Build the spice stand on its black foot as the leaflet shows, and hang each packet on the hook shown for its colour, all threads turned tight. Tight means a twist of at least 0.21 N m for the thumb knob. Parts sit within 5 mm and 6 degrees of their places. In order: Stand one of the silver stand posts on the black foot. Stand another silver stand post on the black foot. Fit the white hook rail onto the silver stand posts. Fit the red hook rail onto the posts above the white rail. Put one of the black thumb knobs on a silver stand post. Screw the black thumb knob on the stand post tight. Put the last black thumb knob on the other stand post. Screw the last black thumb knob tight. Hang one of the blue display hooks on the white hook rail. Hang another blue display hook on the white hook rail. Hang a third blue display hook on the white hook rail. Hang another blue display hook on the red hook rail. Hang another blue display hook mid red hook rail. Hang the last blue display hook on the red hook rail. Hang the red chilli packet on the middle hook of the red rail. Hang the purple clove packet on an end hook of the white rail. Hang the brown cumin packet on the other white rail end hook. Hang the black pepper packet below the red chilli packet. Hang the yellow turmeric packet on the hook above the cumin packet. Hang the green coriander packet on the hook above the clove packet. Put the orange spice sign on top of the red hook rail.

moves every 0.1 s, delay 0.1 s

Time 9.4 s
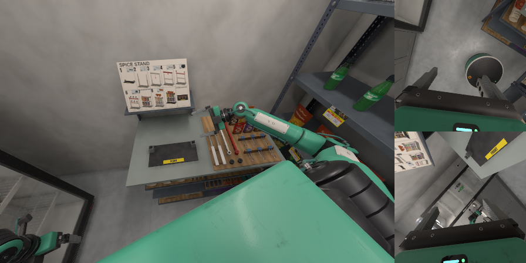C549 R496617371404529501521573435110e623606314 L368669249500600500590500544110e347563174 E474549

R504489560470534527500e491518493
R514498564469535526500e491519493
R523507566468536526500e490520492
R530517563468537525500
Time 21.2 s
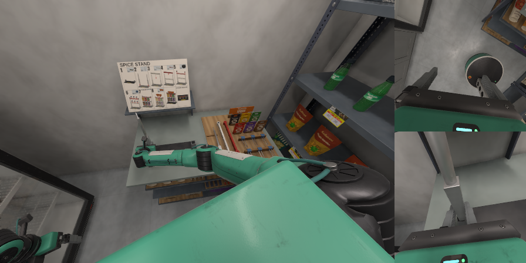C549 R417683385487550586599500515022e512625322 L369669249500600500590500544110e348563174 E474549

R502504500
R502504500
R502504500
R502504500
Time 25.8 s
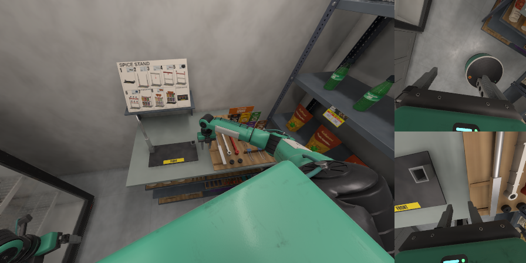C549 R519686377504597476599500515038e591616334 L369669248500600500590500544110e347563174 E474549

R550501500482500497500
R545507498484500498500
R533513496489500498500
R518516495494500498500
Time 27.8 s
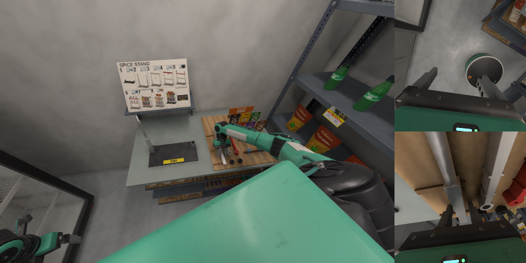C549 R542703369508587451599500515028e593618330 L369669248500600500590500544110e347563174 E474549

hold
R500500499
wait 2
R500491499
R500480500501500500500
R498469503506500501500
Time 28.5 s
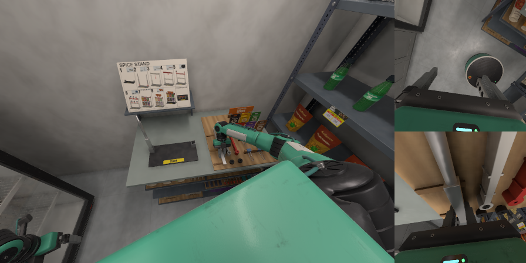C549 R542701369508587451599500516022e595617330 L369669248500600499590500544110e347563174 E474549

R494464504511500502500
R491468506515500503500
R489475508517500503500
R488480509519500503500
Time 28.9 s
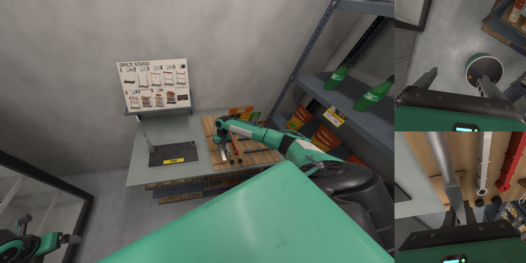C549 R539688372505594466599500515022e603612329 L369669248500600500590500544110e347563174 E474549

R487481510520500503500
R486482510520500503500
R485483510519500503500
R483485509519500504500
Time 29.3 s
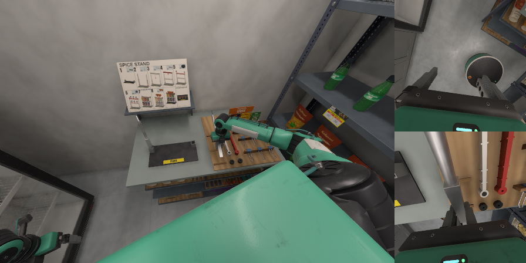C549 R533681376502600494599499515022e608609327 L369669248500600499590500544110e347563174 E474549

R482487510519500504500
R481489510520500503500e500501499
R479490510520500503500e497503500
R478492510519500503500
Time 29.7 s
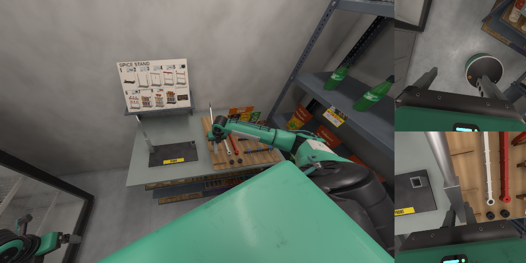C549 R526677380497598518599500515022e609609326 L369669248500600500590500544110e347563174 E474549

R477493510519500503500
R477494510520500503500
R477494509520500503500
R477493509520500503500
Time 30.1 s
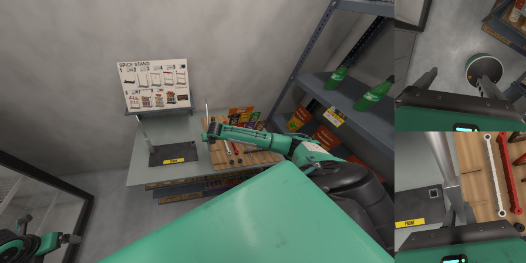C549 R515674385493588547599500515022e605615325 L369669248500600499590500544110e347563174 E474549

R477492510520500504500
R477493510519500504500
R478493509519500503500
R477492509519500503500
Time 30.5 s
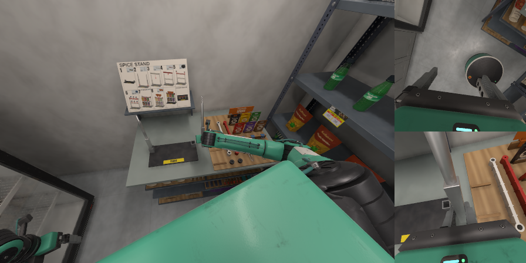C549 R505671390489571570599500515022e599622323 L369669248500600500590500544110e347563174 E474549

R478493508519500503500e481515496
R478497509515500502500
R479502509511499501500
R482507509506500501500
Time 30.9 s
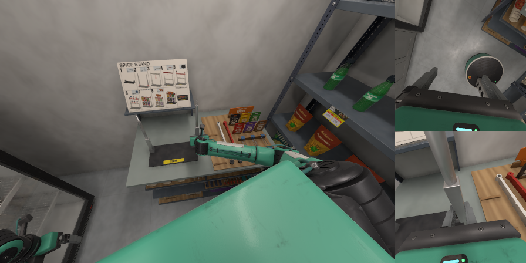C549 R496670393487554583599500515022e593627321 L369670248500600500590500544110e347563174 E474549

R487509507
R493505503
hold
R501498499
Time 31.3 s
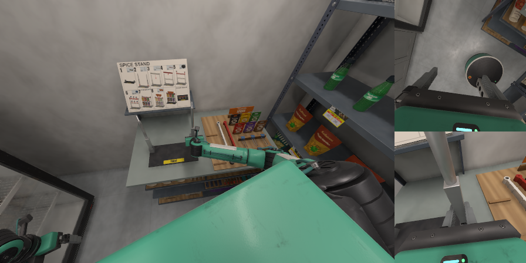C549 R490673396487549586599500515022e586631321 L369670248500600499590500544110e347563174 E474549

hold
hold
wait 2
R502498500
hold
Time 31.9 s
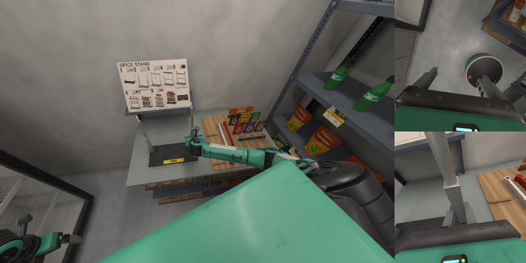C549 R490673396487549586599500515022e586631321 L369670248500600500590500544110e347563174 E474549

hold
hold
R501500499
R501502499
R502504500
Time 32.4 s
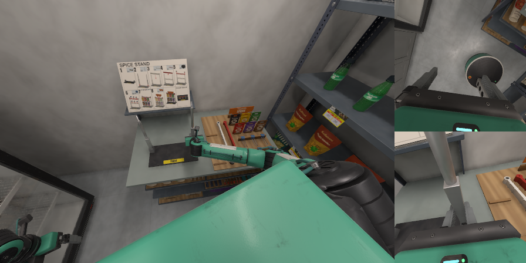C549 R490673396487549586599500515022e586631321 L369670248500600500590500544110e347563174 E474549

R502504500
R502504500
R502504499
R502504499
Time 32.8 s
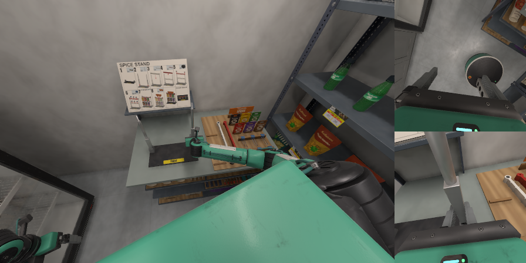C549 R491676397487549586599500515022e586631320 L369670248500600500590500544110e347563174 E474549

R502505499
R501505499
R501504499
R501504499
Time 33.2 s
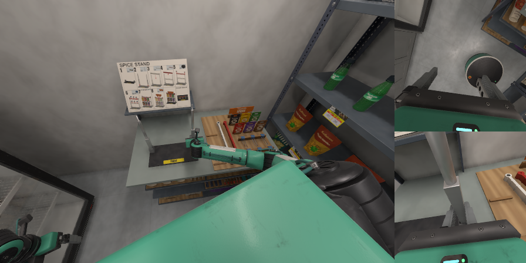C549 R491678397487549586599500515022e585632320 L369670248500600500590500544110e347563174 E474549

R501504499500500500500
R501504499
R501504499e497500503
R501504499
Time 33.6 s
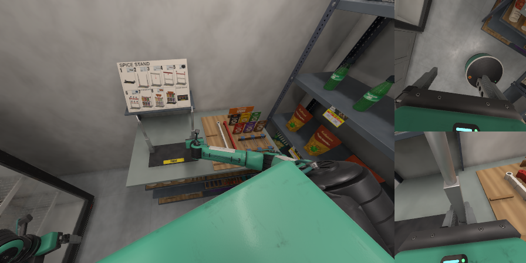C549 R491680397487549586599500515022e585633319 L369670248500600500590500544110e347563174 E474549

R501504500
R501504499
R501504499
R501504499
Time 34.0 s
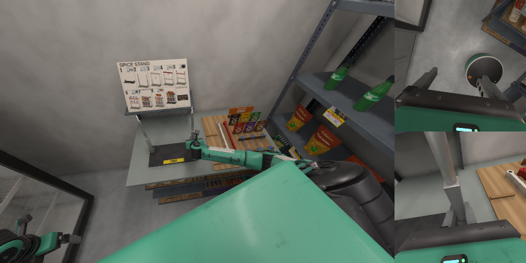C549 R491683397487549586599500516022e584633319 L369669248500600500590500544110e347563174 E474549

R501505499
R501505499
R501504499
R501504499
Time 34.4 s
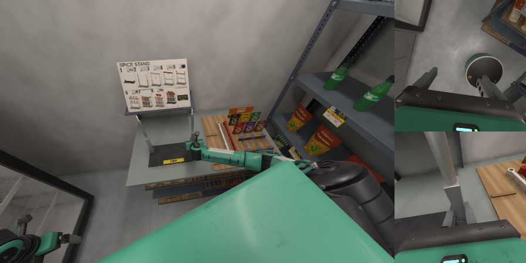C549 R491685397487549586599500516022e583634319 L369669248500600500590500544110e347563174 E474549

R501504500
R501504500
R501503499
R502503499
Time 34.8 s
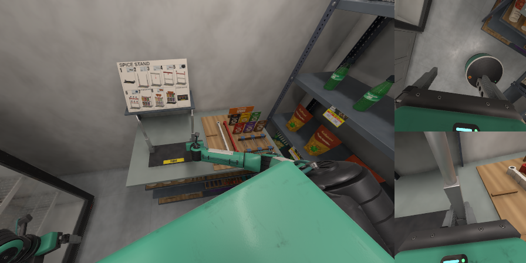C549 R491687397487550586599500516022e583634318 L369669248500600500590500544110e347563174 E474549

hold
hold
R501499500
hold
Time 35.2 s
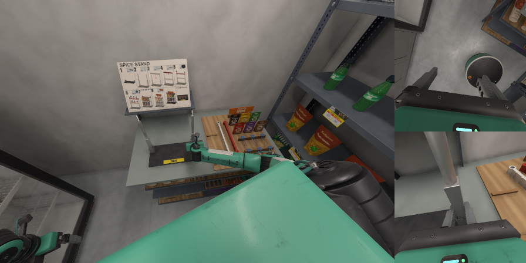C549 R491688397487549586599500516022e582635318 L369669249500600500590500544110e347563174 E474549

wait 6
R501499499500500500516
hold
hold
hold
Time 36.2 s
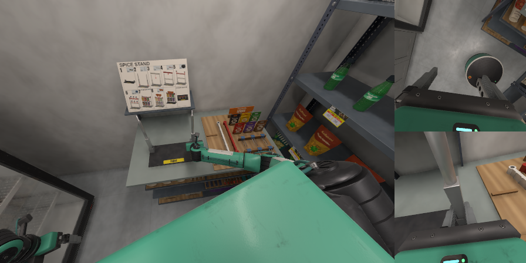C549 R491688397487550586599499516022e582635318 L369669248500600500590500544110e347563174 E474549

hold
hold
hold
hold
R502499498
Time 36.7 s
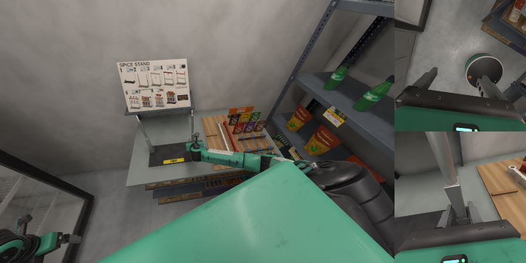C549 R491688397487550586599500516038e582635318 L369669248500600500590500544110e347563174 E474549

R503496491
R506492482499500500500
R514488470496500499500
R523486464492500499500e529491494
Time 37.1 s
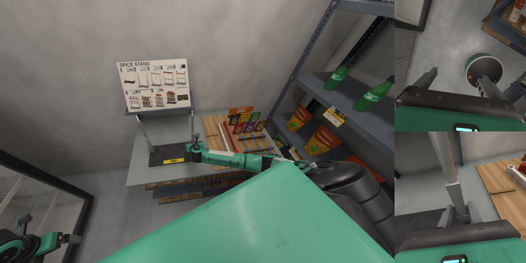C549 R492686392487551585599500516038e587634316 L369669248500600500590500544110e347563174 E474549

R533492467487500498500e535484498
R539499478483500497500e535478503
R541503494480500497500e531474508
R540502508480500497500e525472513
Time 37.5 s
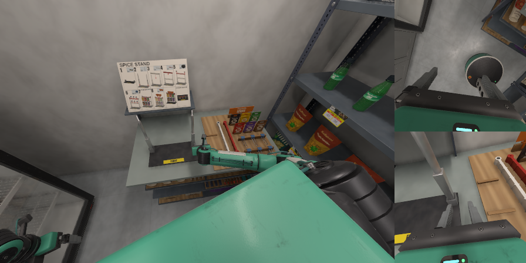C549 R505683381489567574599499516038e601626317 L369669249500600500590500544110e347563174 E474549

R538501520480500497500e519471517
R537500526480500497500e514471519
R537499529480501497500e509473519
R537500528480501497500
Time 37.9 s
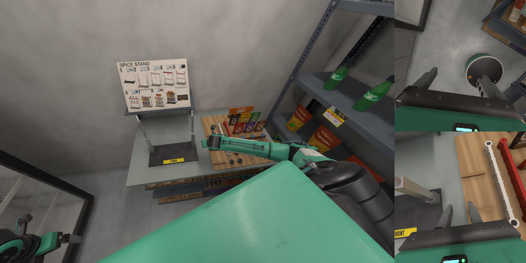C549 R521684389492585552599499516038e608614324 L369669249500600500590500544110e347563174 E474549

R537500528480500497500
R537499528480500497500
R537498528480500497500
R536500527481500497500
